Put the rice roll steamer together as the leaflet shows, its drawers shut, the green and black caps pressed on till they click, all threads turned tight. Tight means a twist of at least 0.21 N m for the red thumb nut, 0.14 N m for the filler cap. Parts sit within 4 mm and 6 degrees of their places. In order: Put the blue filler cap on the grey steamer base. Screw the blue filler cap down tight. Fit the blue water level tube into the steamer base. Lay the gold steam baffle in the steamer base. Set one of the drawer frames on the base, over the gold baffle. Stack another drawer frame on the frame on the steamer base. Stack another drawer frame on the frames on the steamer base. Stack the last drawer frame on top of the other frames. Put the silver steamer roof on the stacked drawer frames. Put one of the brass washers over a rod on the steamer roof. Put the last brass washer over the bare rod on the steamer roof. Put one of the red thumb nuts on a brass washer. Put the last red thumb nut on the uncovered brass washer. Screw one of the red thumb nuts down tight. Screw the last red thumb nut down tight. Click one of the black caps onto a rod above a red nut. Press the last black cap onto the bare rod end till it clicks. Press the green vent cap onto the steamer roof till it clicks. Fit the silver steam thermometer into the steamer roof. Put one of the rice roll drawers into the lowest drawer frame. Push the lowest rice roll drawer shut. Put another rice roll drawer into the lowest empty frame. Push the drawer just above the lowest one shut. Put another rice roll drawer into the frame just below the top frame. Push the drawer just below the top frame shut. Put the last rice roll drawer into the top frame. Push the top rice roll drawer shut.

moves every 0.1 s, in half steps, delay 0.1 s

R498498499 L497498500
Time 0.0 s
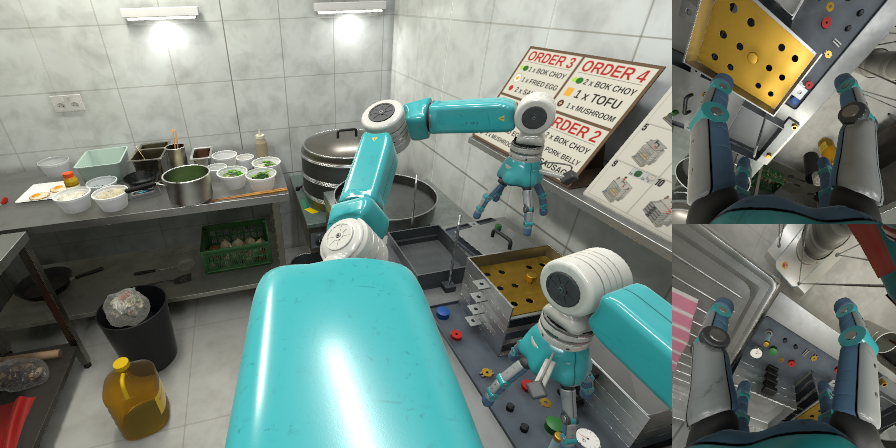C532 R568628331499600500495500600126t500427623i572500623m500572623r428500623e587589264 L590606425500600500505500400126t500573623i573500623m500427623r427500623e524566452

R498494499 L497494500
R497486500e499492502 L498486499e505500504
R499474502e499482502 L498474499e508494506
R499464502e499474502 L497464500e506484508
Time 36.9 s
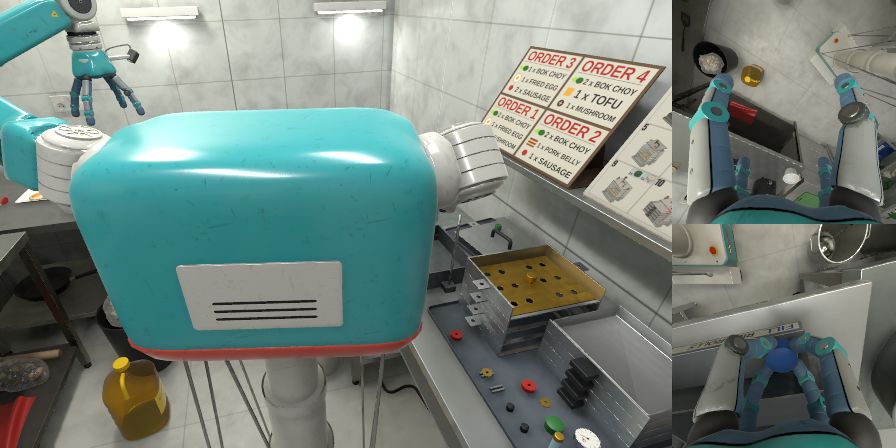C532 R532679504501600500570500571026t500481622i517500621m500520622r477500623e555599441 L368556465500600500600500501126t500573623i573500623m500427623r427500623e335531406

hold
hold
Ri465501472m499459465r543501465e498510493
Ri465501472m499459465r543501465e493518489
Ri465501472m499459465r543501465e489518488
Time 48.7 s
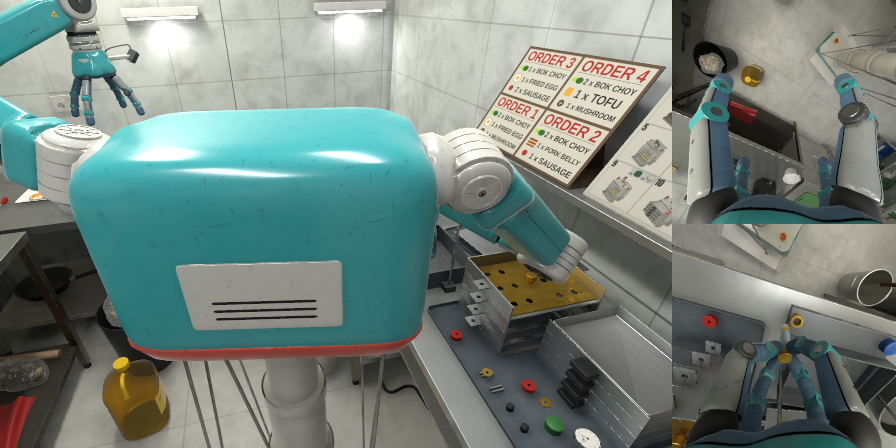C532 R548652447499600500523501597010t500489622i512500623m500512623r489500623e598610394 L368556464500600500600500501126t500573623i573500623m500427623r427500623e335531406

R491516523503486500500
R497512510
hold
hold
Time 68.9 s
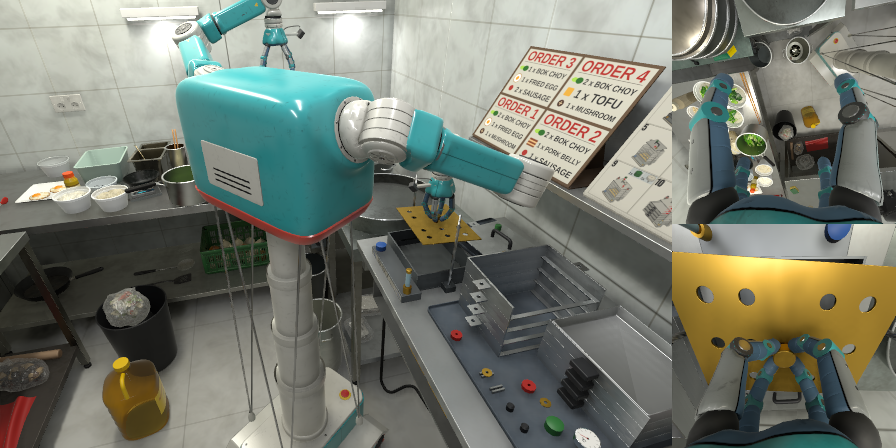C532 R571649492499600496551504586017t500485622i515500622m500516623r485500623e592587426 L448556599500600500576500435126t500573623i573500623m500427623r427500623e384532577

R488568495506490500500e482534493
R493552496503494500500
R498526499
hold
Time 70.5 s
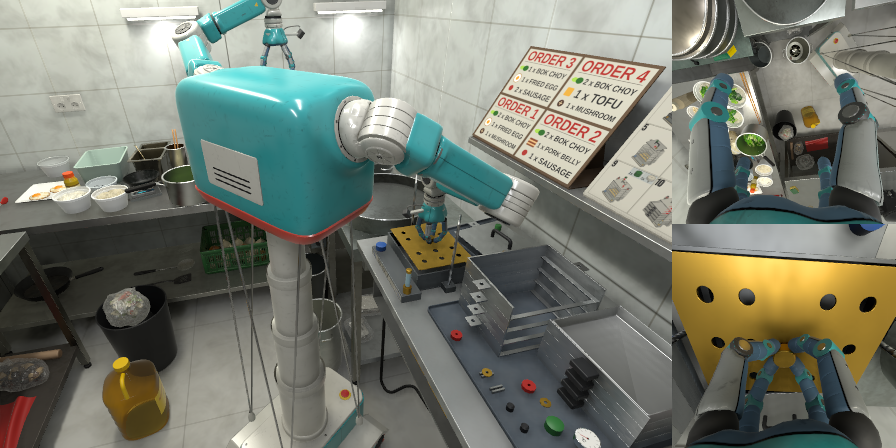C532 R569666492503600500548499588017t500485622i515500622m500516623r485500623e587598425 L448556599500600500576500435126t500573623i573500623m500427623r427500623e384531577

R498508499
R498502499
R498498499
hold
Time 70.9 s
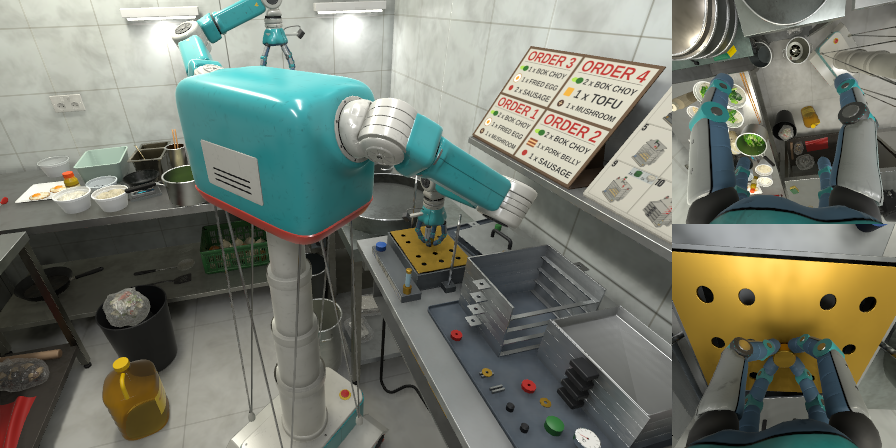C532 R569669493503600500548499588017t500485622i515500622m500516623r485500623e586599425 L448556599500600500576500435126t500573623i573500623m500427623r427500623e384531577

Ri471501480m499470479r531501478
R498496499i471501480m499470479r531501478
R498510499i471501480m499470479r531501478
R500524500i471501480m499470479r531501478
R498528499i471501480m499470479r531501478
R498522499i471501480m499470479r531501478
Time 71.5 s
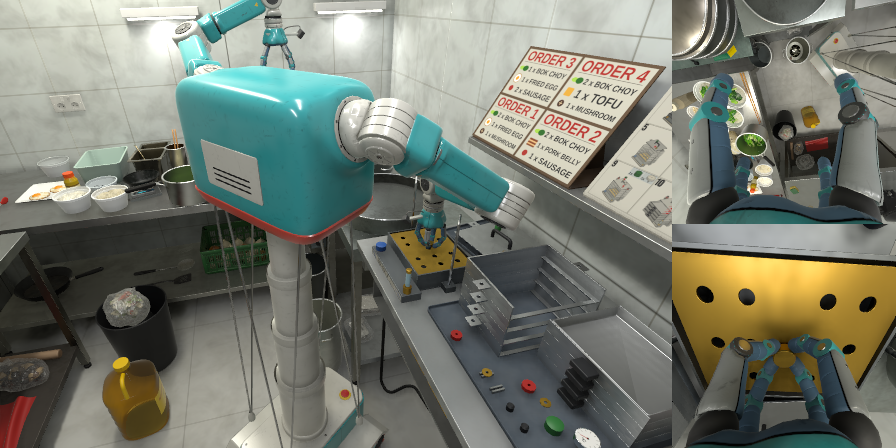C532 R569673493503600500548499588017t500485622i515500622m500516623r485500623e584601425 L448556599500600500576500435126t500573623i573500623m500427623r427500623e384531577

R498516499i471501480m499470479r531501478
R500508500500500500500i471501480m499470479r531501478
R498502499i471501480m499470479r531501478
Ri471501480m499470479r531501478
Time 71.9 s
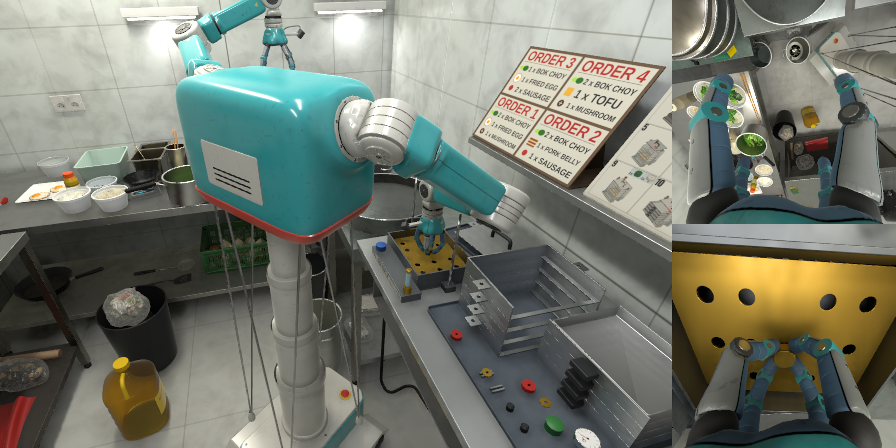C532 R569677493502600499548499588017t500485622i515500622m500516623r485500623e583603426 L448556599500600500576500435126t500573623i573500623m500427623r427500623e384531577

Ri471501481m499470480r531501478
Ri471502481m499470480r531501478
R500496500t500515492i477501487m499476486r525501485
Rt500505497i492500496m500491496r509500496
Rt500499500i501500500m500501500r499500500
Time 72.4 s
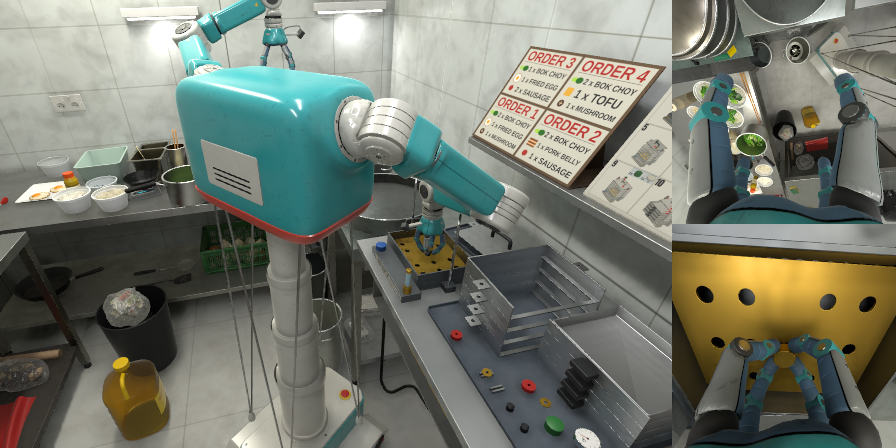C532 R569677493502600499548499588018t500485622i516500623m500516623r485500623e583603426 L448556599500600500576500435126t500573623i573500623m500427623r427500623e384531577

Rt500498500i502500500m500502500r498500500
Rt500497500i503500500m500503500r497500500
Rt500496499i504500499m500504499r497500499
Rt500494500i506500500m500505500r494500499
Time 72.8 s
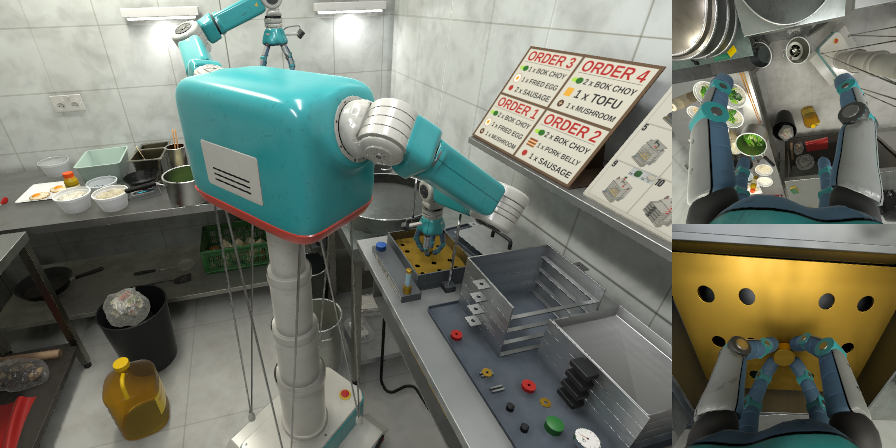C532 R569677493503600500548499588023t500482622i518500623m500518623r482500624e583603426 L448556599500600500576500435126t500573623i573500623m500427623r427500623e384531577

Rt500496501m500505500
Rt500497501r496500500
hold
hold
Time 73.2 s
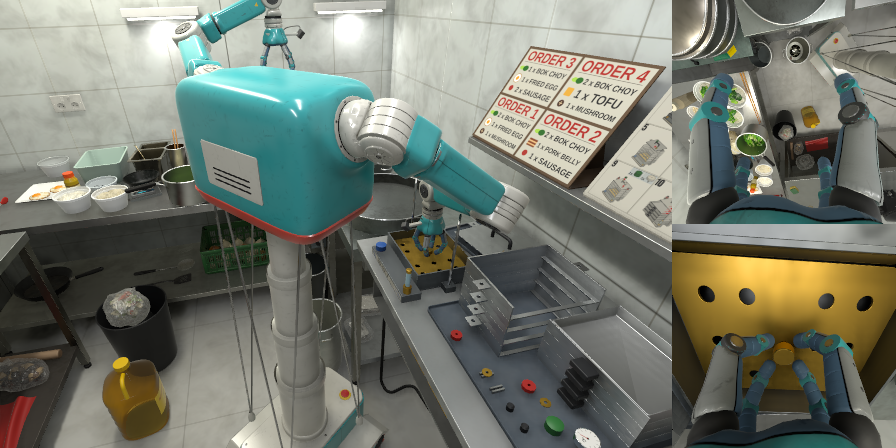C532 R569677493503600500548499588034t500477623i523500623m500524623r476500623e583603426 L448556599500600500576500435126t500573623i573500623m500427623r427500623e384531577

hold
R498494499
R498470499
R501444498
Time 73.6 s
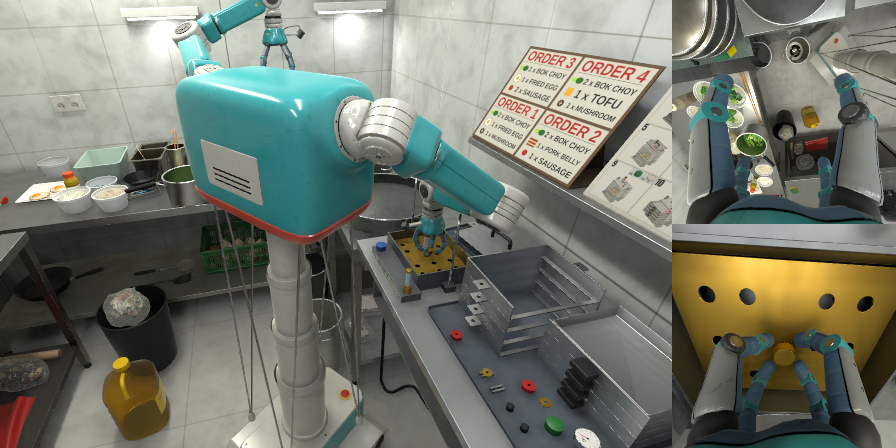C532 R569677493502600499548499588035t500476623i524500623m500524623r476500623e583603426 L448556599500600500576500435126t500573623i573500623m500427623r427500623e384531577

R511430491
R521428481
R544432464499502502500
R565436448497504503500
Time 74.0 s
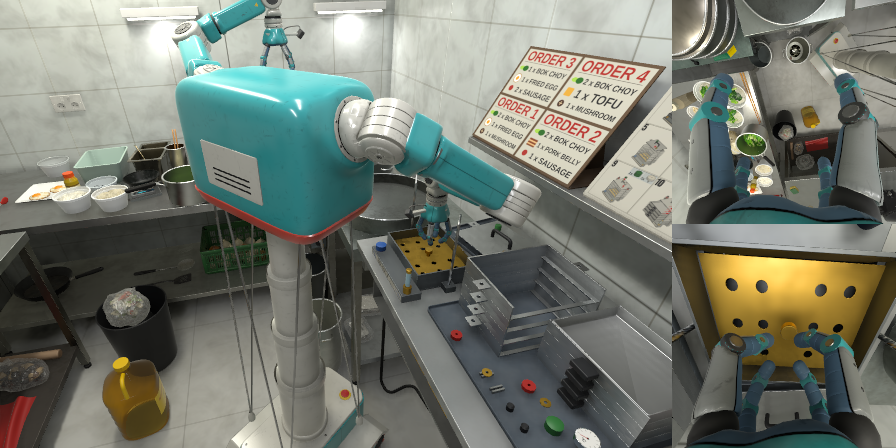C532 R573661490503600500548499588035t500476623i524500623m500524623r476500623e589594420 L448556599500600500576500435126t500573623i573500623m500427623r427500623e384531577

R577436434499506504500
R582434428499506504500e523428423
R580436418499504502500
R575444411499504502500
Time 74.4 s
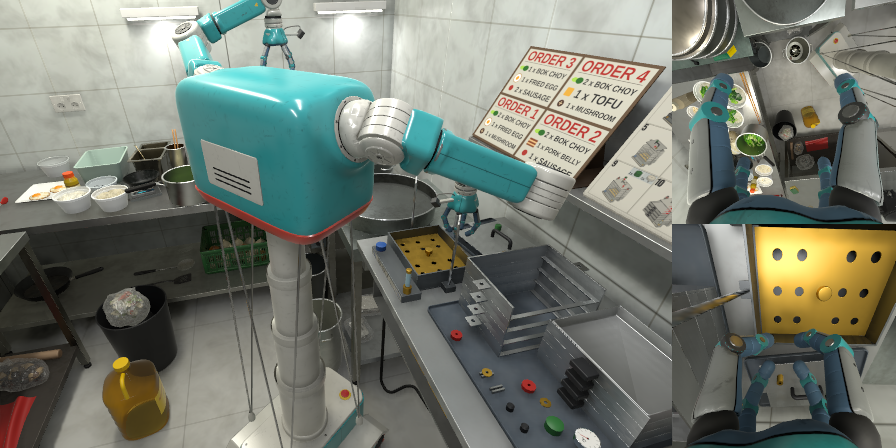C532 R588649478500600499551501586035t500476623i524500623m500524623r476500623e594583408 L448556599500600500576500435126t500573623i573500623m500427623r427500623e384531577

R568458411
R561470415500502500500
R548480428501502498500
R538490443
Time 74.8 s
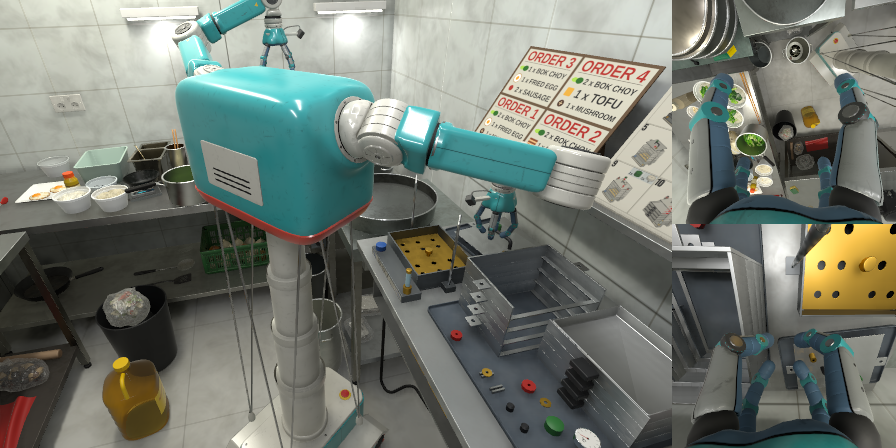C532 R604639457500600499553501585035t500476623i524500623m500524623r476500623e592566388 L448556599500600500576500435126t500573623i573500623m500427623r427500623e384531577

R525506461
R515520476
R508518488
hold
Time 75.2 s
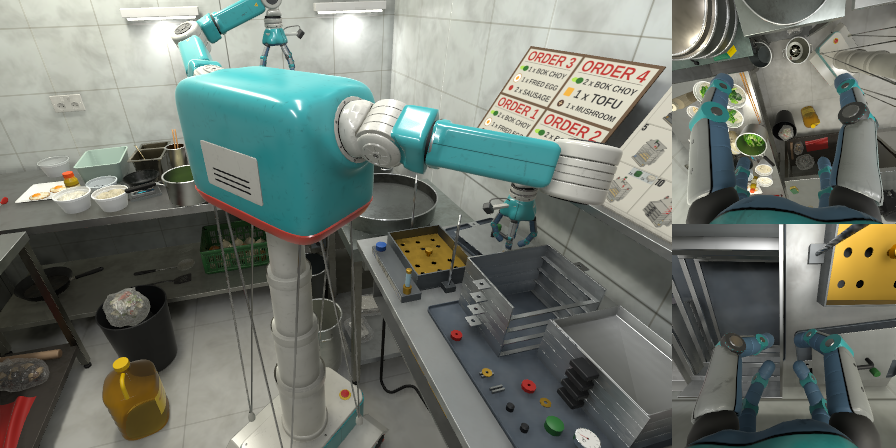C532 R609641450500600499553500585035t500476623i524500623m500524623r476500623e591564384 L448556599500600500576500435126t500573623i573500623m500427623r427500623e384531577

hold
hold
R497502500t500505500i495500500m500495500r504500500
R497510500503502500500
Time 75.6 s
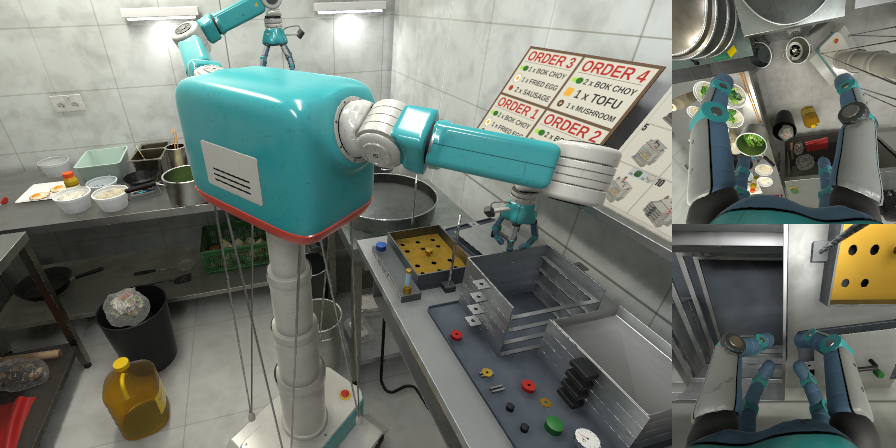C532 R609642450500600499553501585035t500476623i524500623m500524623r476500623e591565384 L448556599500600500576500435126t500573623i573500623m500427623r427500623e384531577

R496520499t500505500i495500500m500495500r504500500
R496528499t500502499i496500499m500496499r503500499
R498530499t500509496i487500494m500486494r513500494
R498530499t500502499i496500498m500496498r504500498
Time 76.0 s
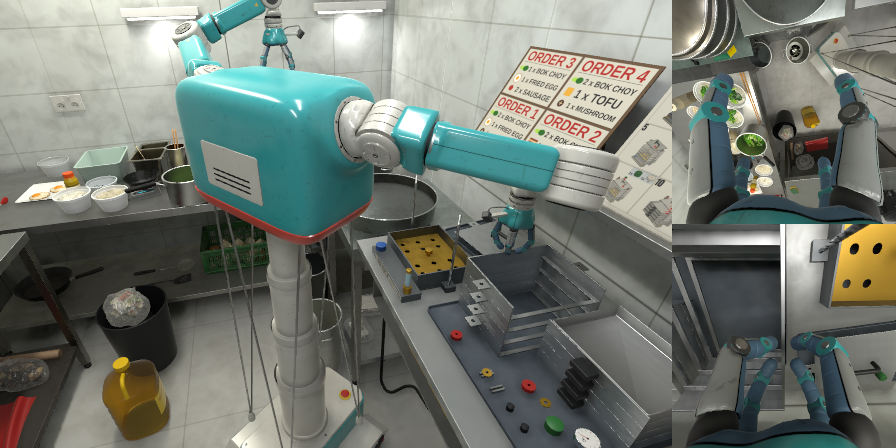C532 R608647450500600500554500584023t500482622i518500623m500518623r481500622e591569385 L448556599500600500576500435126t500573623i573500623m500427623r427500623e384531577

R498522499t500508497i489500495m500489495r511500495
R498514499t500496502i506500503m500506503r495500503
hold
R498500499t500494503i509500504m500508504r492500504
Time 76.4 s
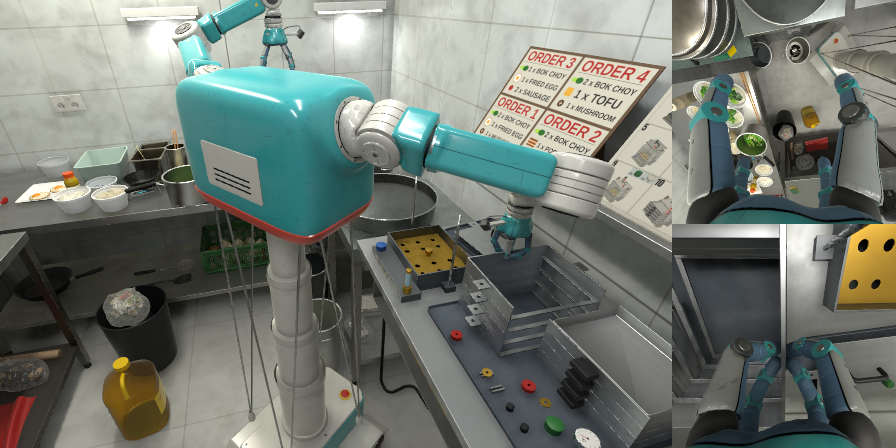C532 R609652450500600501554499584010t500487620i510500619m500511620r488500619e591571385 L448556599500600500576500435126t500573623i573500623m500427623r427500623e384531577

Ri504500502r496500502
Rr499500501
Rt500504500i496500500m500496500r504500500
Rt500506500i495500500m500495500r505500500
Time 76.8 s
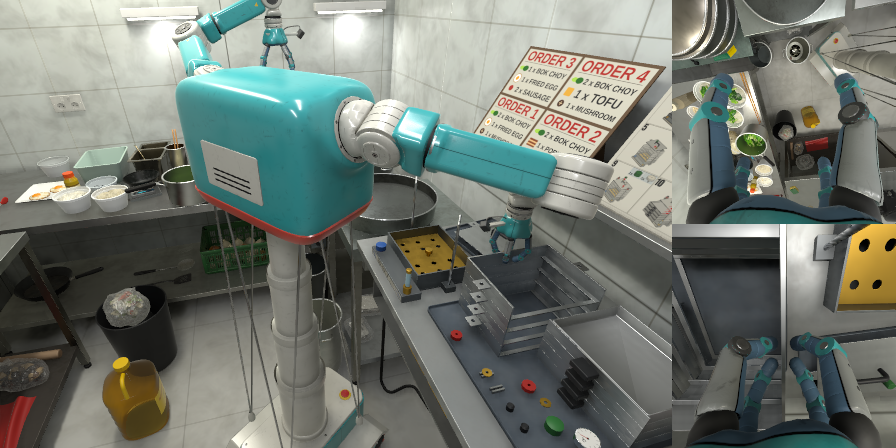C532 R609652450500600500554500584023t500482623i518500623m500518623r481500623e591571385 L448556599500600500576500435126t500573623i573500623m500427623r427500623e384531577

Ri494500500m500494500r505500500
Rt500505500i495500500m500494500r505500500
Rt500505500i494500500m500494500r505500500
Rt500506500i494500500m500494500r506500500
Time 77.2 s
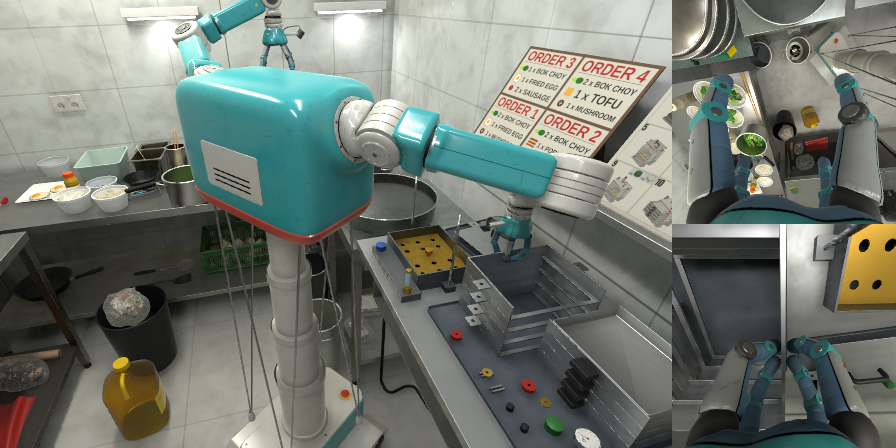C532 R609652450500600500554500584012t500487623i513500624m500513624r486500623e591571385 L448556599500600500576500435126t500573623i573500623m500427623r427500623e384531577

R500498500t500500499i494500499m500494499r506500499
Rt500507496i490500495m500490494r509500495
Rt500520486i474500480m500473479r526500481
Rt500530477i463500464m500463463r537500464
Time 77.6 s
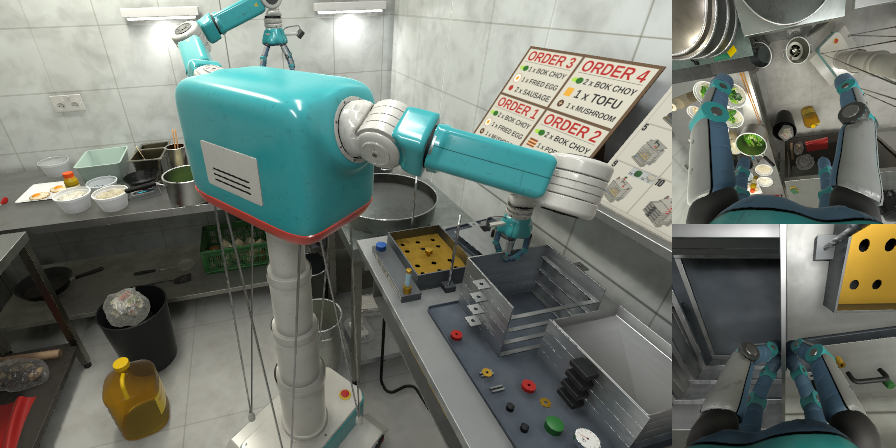C532 R609652450500600500554500584007t500489624i509500624m500509624r490500624e591571385 L448556599500600500576500435126t500573623i573500623m500427623r427500623e384531577

Rt500529477i463500463m500463463r537500464
R498496499t500523483i469500473m500469473r531500474
Rt500522484i470500475m500470474r530500475
hold
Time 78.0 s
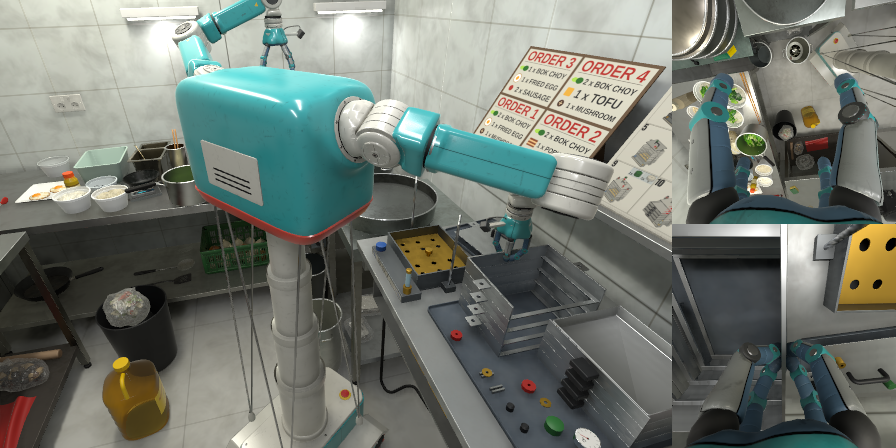C532 R609653450500600501554499584002t500492622i507500623m500507623r491500622e591571385 L448556599500600500576500435126t500573623i573500623m500427623r427500623e384531577

hold
hold
hold
hold
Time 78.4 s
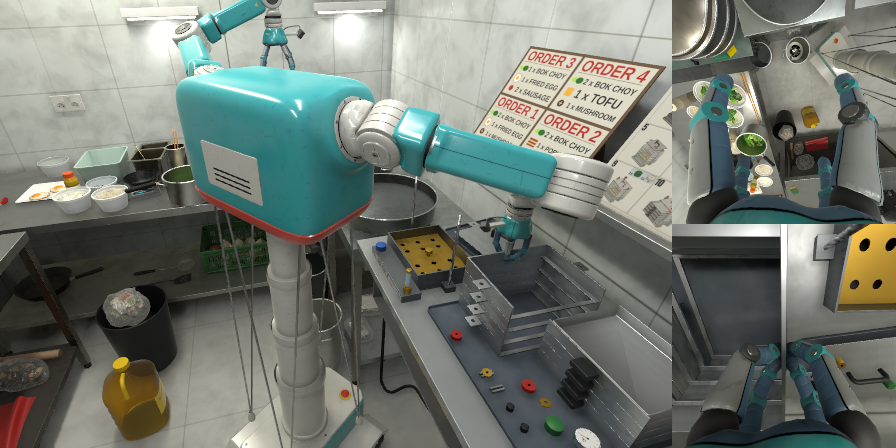C532 R609653450500600501554499584002t500492622i507500623m500507623r491500622e591571385 L448556599500600500576500435126t500573623i573500623m500427623r427500623e384531577

R498468499
R498436499
R497416500499504502500
R492406501499510502500t500525481i467500470m500467470r533500471
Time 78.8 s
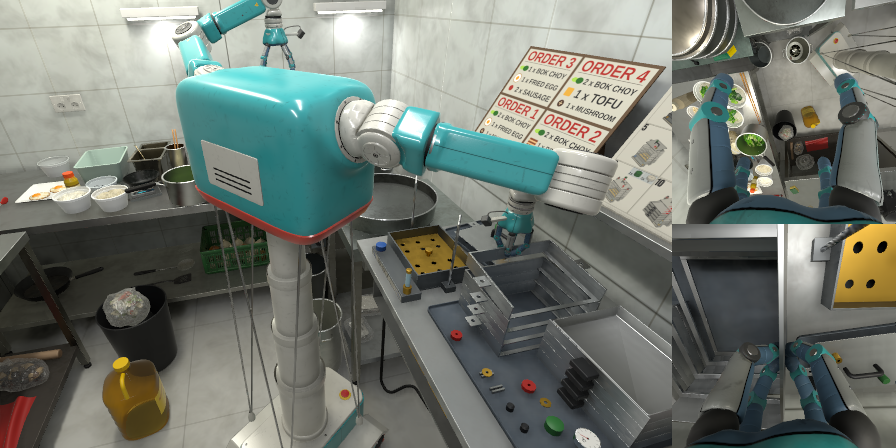C532 R609646450500600501554499584003t500491623i508500623m500507623r491500622e591567384 L448556599500600500576500435126t500573623i573500623m500427623r427500623e384531577

R478400505498524506500t500527478i465500465m500464465r536500466
R468398510498536509500t500530474i462500459m500462459r538500460
R468412520496542507500
R473430529496544505500t500529475i462500460
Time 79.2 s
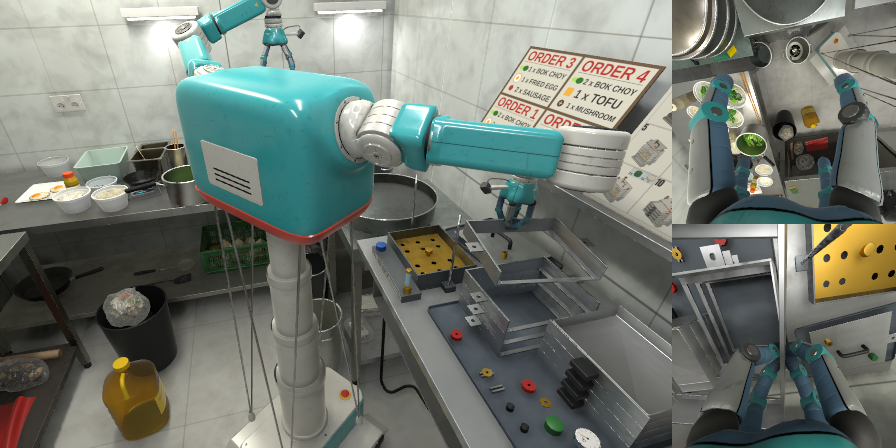C532 R604626451496600501567502574002t500492623i507500623m500507623r491500622e590557382 L448556599500600500576500435126t500573623i573500623m500427623r427500623e384531577

R475450545496546505500e516502534 Le500500500
R478464557496552502500
R479474574496560499500
R479480587494568498500
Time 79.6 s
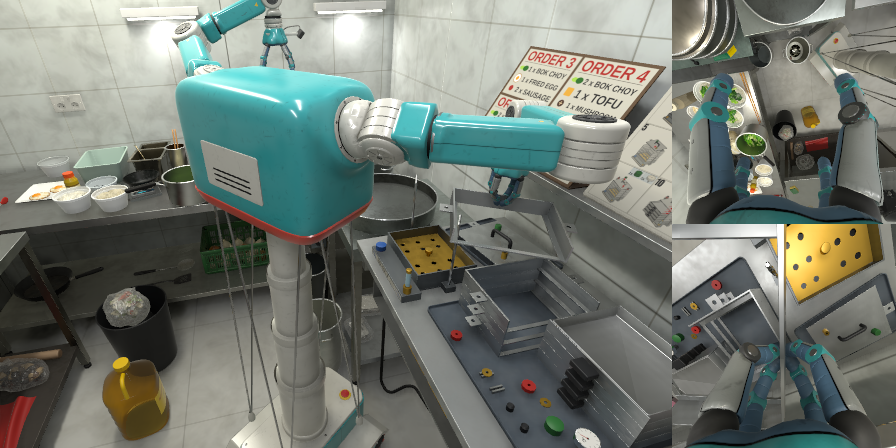C532 R599615460494600501589505546002t500492622i507500623m500507623r491500622e593556388 L448556599500600500576500435126t500573623i573500623m500427623r427500623e384531577

R479482593493570496500
R481482591494570495500
R482484587495570496500
R482488580497564497500
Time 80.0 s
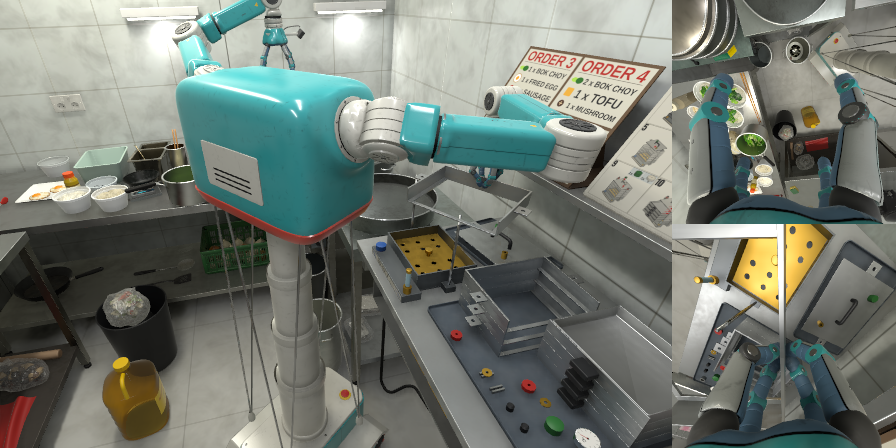C532 R594611482497600499599503489002t500492622i507500623m500507623r491500622e598565413 L448556599500600500576500435126t500573623i573500623m500427623r427500623e384531577

R486494569500554497500
R489502553501542496500
R492512535501528498500
R493518520502518501500
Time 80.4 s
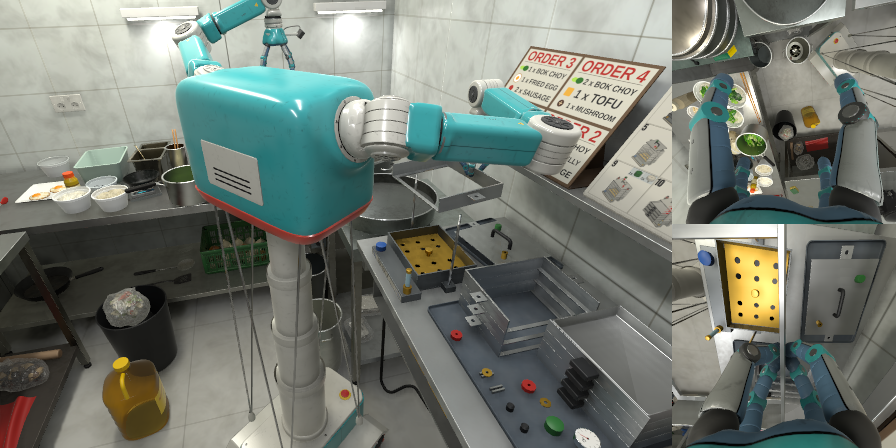C532 R592611495500600499590500455002t500492622i507500623m500507623r491500622e598567425 L448556600500600500576500435126t500573623i573500623m500427623r427500623e384531577

R496512507
R499500502500502500500
hold
hold
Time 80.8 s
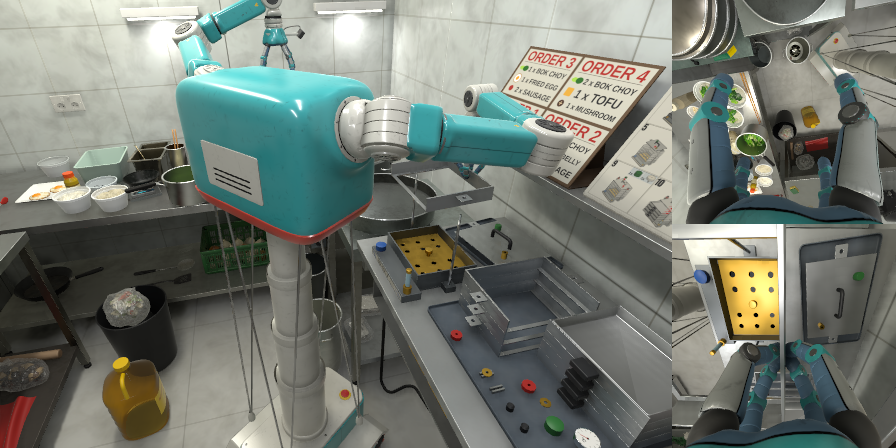C532 R592615498500600500585500448002t500492622i507500623m500507623r491500622e597570427 L448556599500600500576500435126t500573623i573500623m500427623r427500623e384531577

R498514499499500504500
R498536499
R498548499
R498548499499500502500
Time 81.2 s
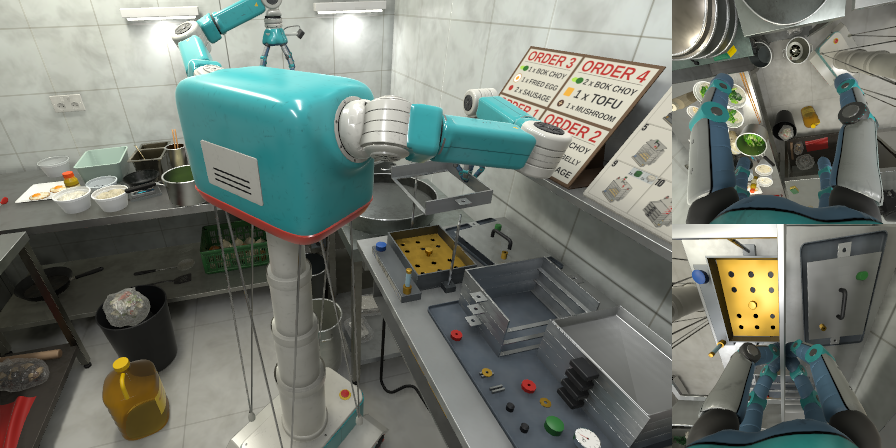C532 R592619498499600499585500448002t500492622i507500623m500507623r491500622e597572427 L448556599500600500576500435126t500573623i573500623m500427623r427500623e384531577

R497550497e494522500
R497550497e496518499
R498544496
R497532497
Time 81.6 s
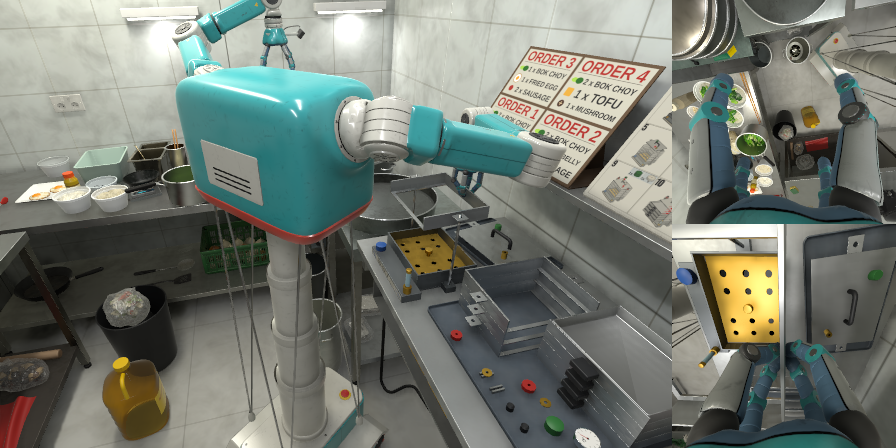C532 R592632498499600498585500448002t500492622i507500623m500507623r491500622e595578427 L448556599500600500576500435126t500573623i573500623m500427623r427500623e384532577

R498516499
R498502499
hold
hold
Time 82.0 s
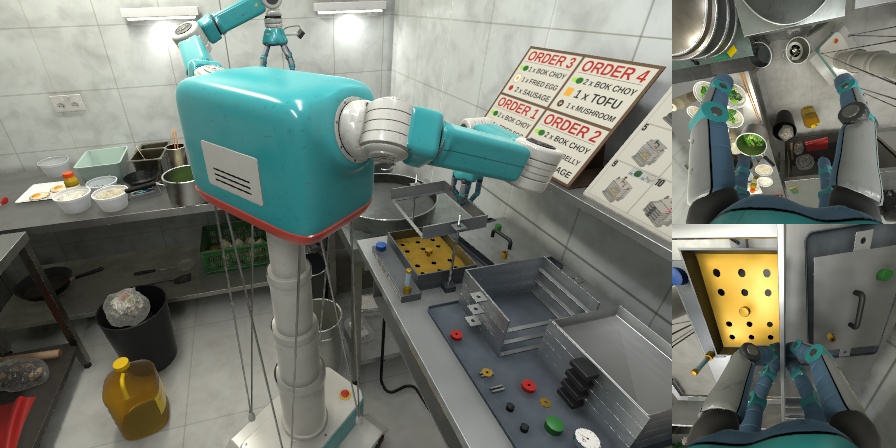C532 R592636498499600499585500448002t500492622i507500623m500507623r491500622e595579427 L448556599500600500576500435126t500573623i573500623m500427623r427500623e384532577

R497520497
R495548496
R495570496497498503500
R494580498
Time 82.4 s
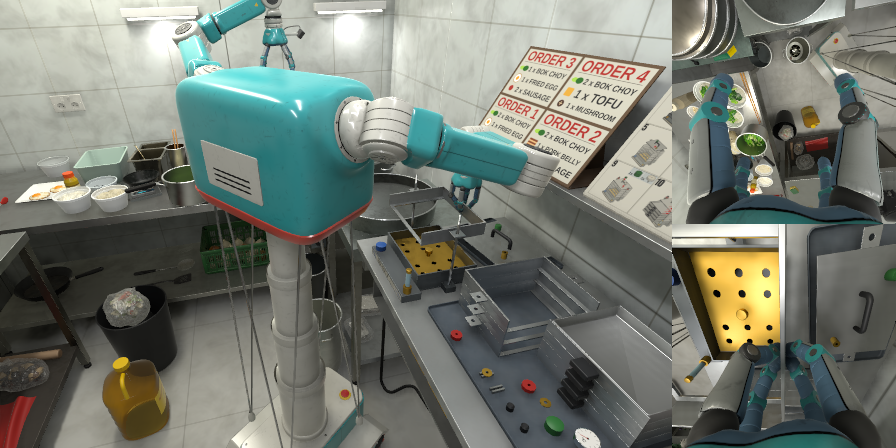C532 R591644498499600498585500448002t500492622i507500623m500507623r491500622e594582427 L448556599500600500576500435126t500573623i573500623m500427623r427500623e384532577

R493584496
R493580496
R491570495499498502500
R491554495
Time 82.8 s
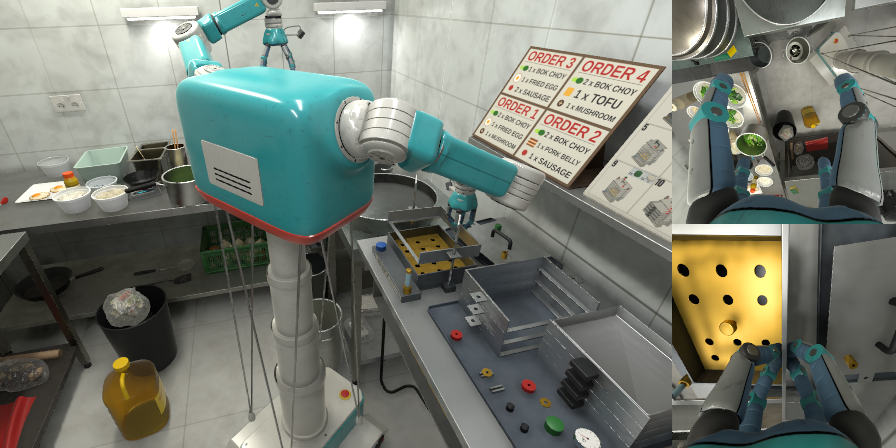C532 R591662498498600498585501448002t500492622i508500623m500507623r491500622e590591429 L448556599500600500576500435126t500573623i573500623m500427623r427500623e384532577

R491530495t500528477i462499459
R494510495
R494502495
R491500495
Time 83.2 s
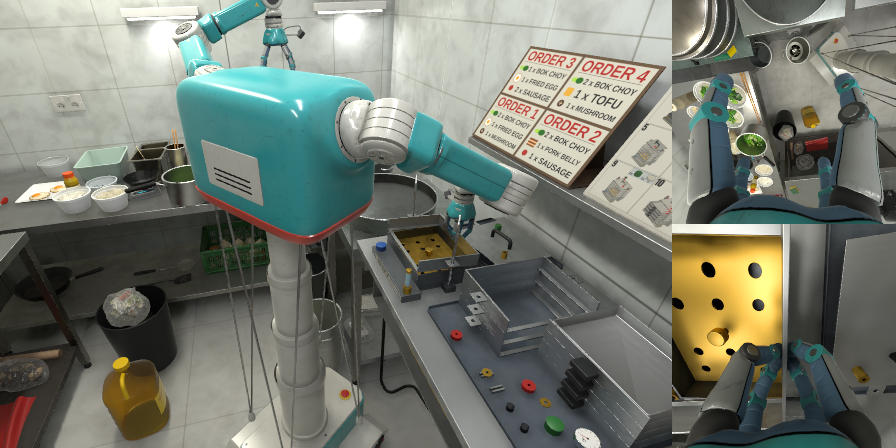C532 R591669498498600497585501448002t500493622i508500623m500507623r491500622e588595431 L448556599500600500576500435126t500573623i573500623m500427623r427500623e384532577

hold
hold
R498494499
hold
R497494497500500500500
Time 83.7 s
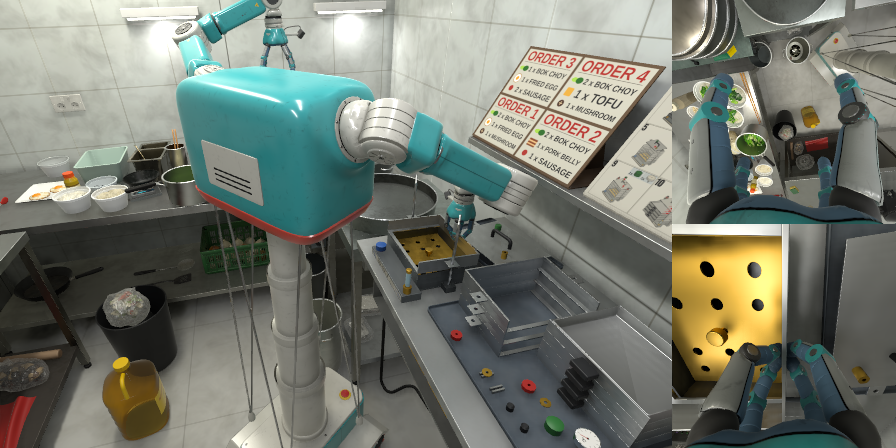C532 R592669498498600497585500448002t500492622i508500623m500507623r491500622e588595431 L448556599500600500576500435126t500573623i573500623m500427623r427500623e384532577

hold
R498496499
hold
R498494499
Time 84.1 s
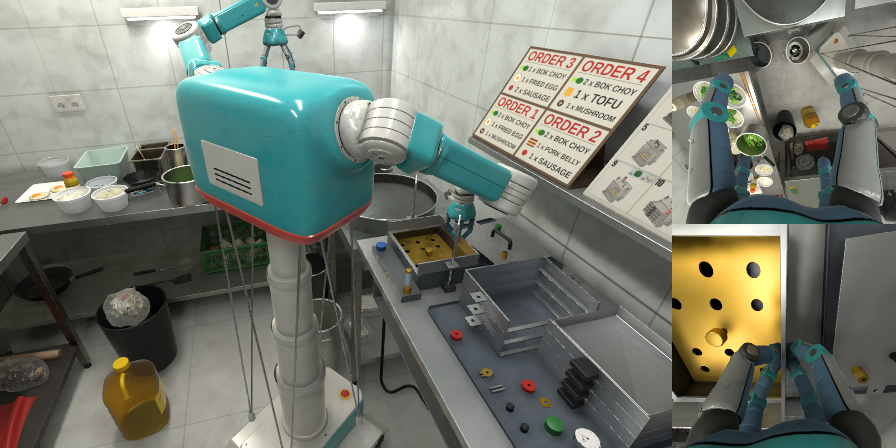C532 R592669498498600497585500448002t500492622i507500623m500507623r491500622e588595431 L448556599500600500576500435126t500573623i573500623m500427623r427500623e384532577

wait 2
R497496497t500516490i476500482m500476483r524500483
R493498496t500501500i499500500m500499500r501500500
R491500495t500499500i501500500m500501500r499500500
Rt500497500i503500500m500503500r497500500
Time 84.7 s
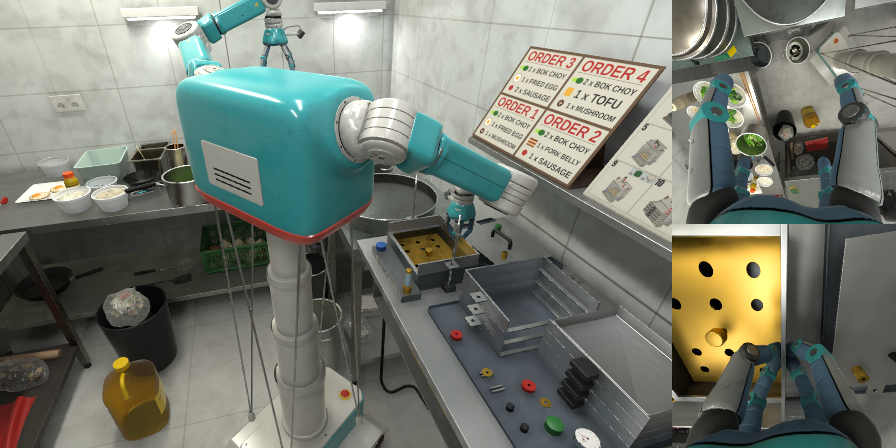C532 R591669498498600497585500448004t500491623i509500623m500509623r491500623e588595431 L448556599500600500576500435126t500573623i573500623m500427623r427500623e384531577

R491500495t500497499i503500499m500503499r496500499
Rt500492499i508500499m500508499r492500499
Rt500493500i508500499m500508499r493500500
Ri508500500m500508500r495500501
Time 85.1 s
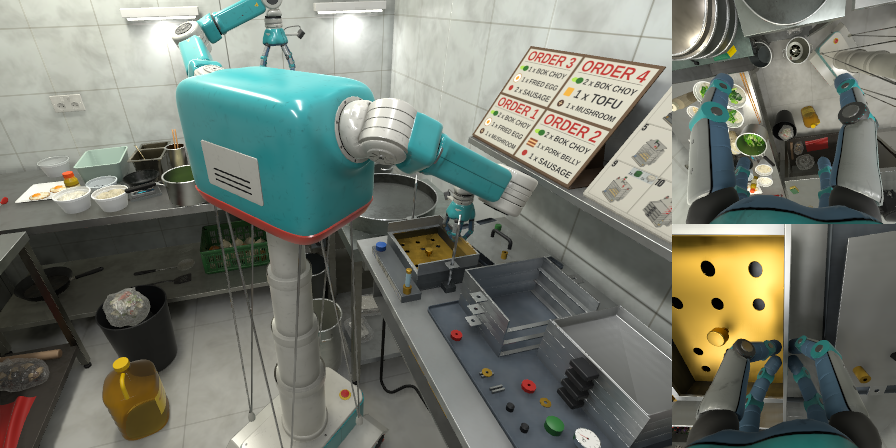C532 R591669498498600497585500448016t500485622i515500623m500515623r486500622e588595430 L448556599500600500576500435126t500573623i573500623m500427623r427500623e384532577

Rt500498501i506500500m500506500
Ri502500501m500502501
Ri499500500m500499500
Ri498500500m500498500
R500484500i498500500m500498500
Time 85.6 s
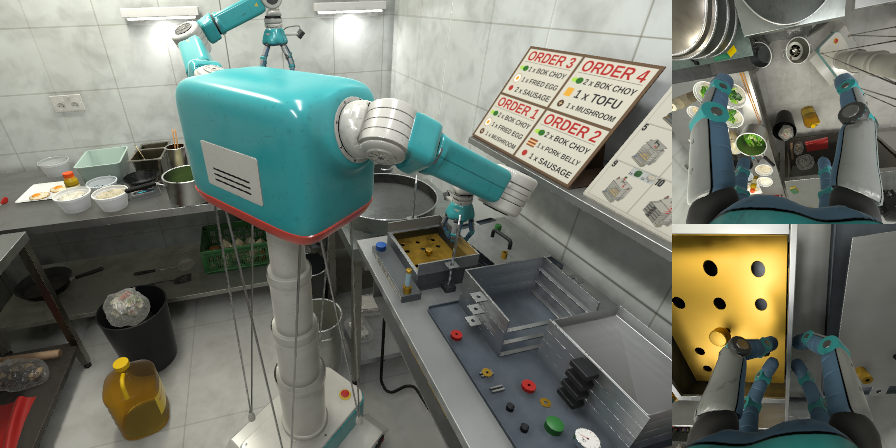C532 R590669498497600497585501448025t500482623i520500623m500520623r482500623e588595430 L448556599500600500576500435126t500573623i573500623m500427623r427500623e384532577

R500460500
R500444497
R500442497500498500500
R503448490500490500500
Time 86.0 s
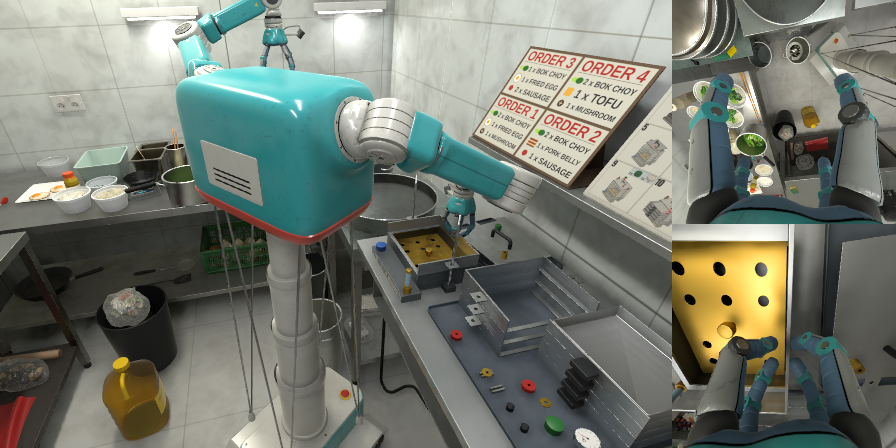C532 R590662498498600497585501448024t500482623i519500623m500519623r482500623e589592429 L448556599500600500576500435126t500573623i573500623m500427623r427500623e384532577

R508462475500478500500
R518472457502464501500
R524478441502448501500
R528482427502434501500
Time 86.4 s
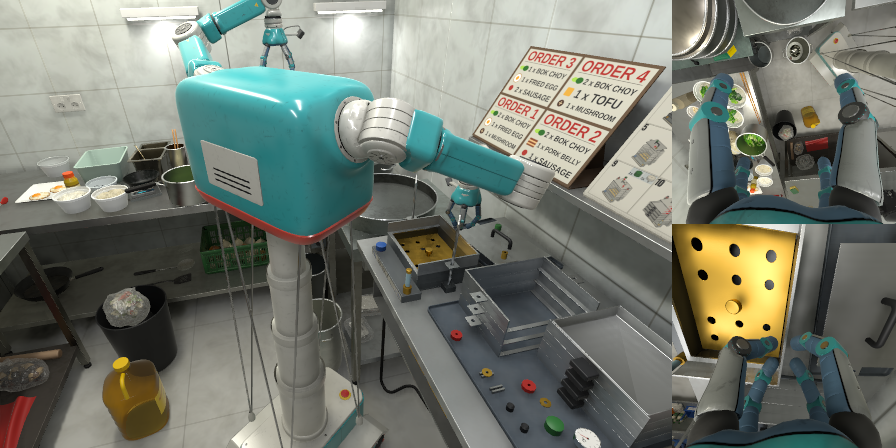C532 R593653491498600497595501467023t500482623i519500623m500519623r482500623e593585420 L448556599500600500576500435126t500573623i573500623m500427623r427500623e384532577

R536482415503422503500
R539482405503414503500
R540480400503410500500e503442416
R538484406503414500500
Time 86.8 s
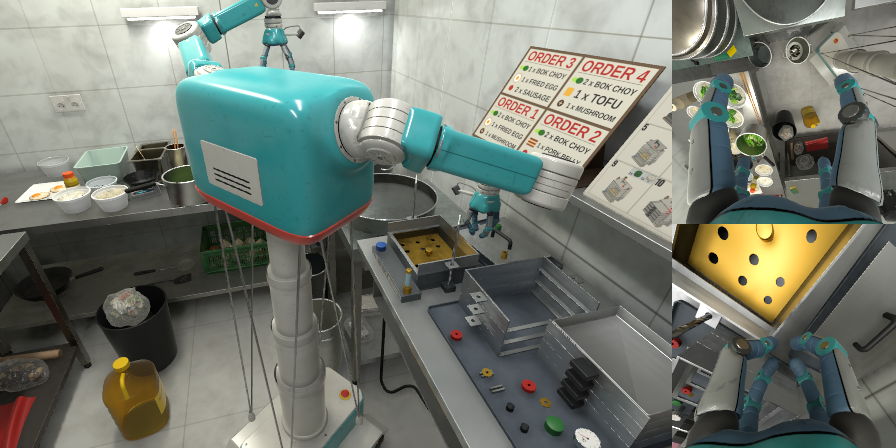C532 R600650475498600498598502518023t500482623i519500623m500519623r482500623e595578406 L448556599500600500576500435126t500573623i573500623m500427623r427500623e384532577

R531488414502422501500
R522494427500432500500
R516498440501444498500
R512508455501460498500
